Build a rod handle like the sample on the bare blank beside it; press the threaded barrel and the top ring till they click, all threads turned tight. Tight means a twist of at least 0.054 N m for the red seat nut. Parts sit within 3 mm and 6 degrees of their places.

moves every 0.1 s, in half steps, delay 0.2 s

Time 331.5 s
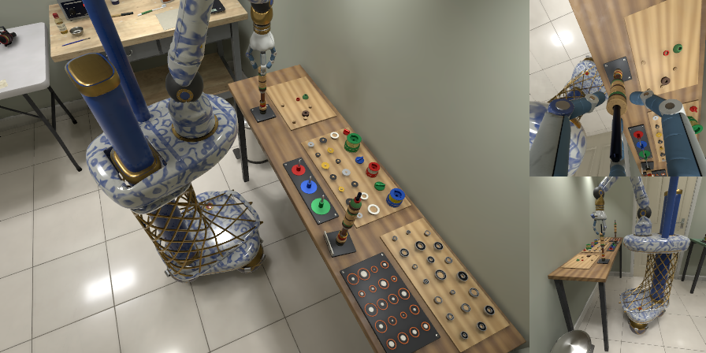C554 R502683516500600500591500458043t500470647i525515647m474515647e471571460

R500498500
R500486500
R500472500
R500456500
R500442500
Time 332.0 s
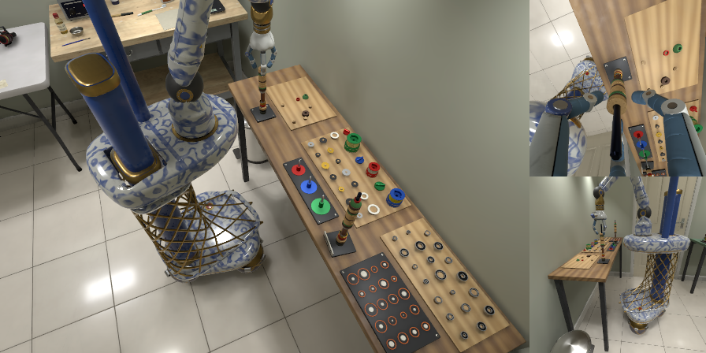C554 R502682516500600500591500458047t500468647i527516647m473515647e470570459

R502426501
R506422505499498502500
R532446521499486502500
R558482535499474502500
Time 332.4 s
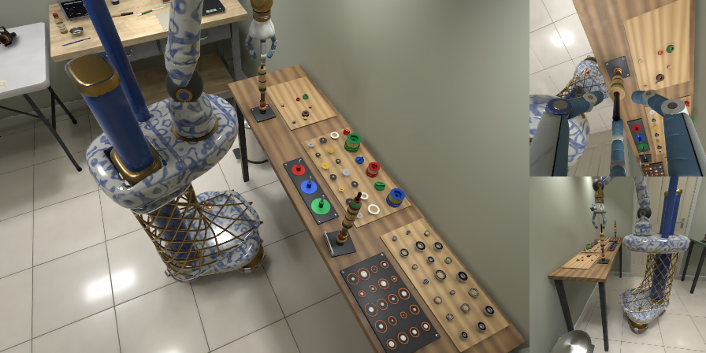C554 R502669516500600500591500458047t500468647i527516647m473515647e462568457

R571528533501466503500
R569562520502464501500e597538513
R561582505501466498500e590540509
R555590495501468498500
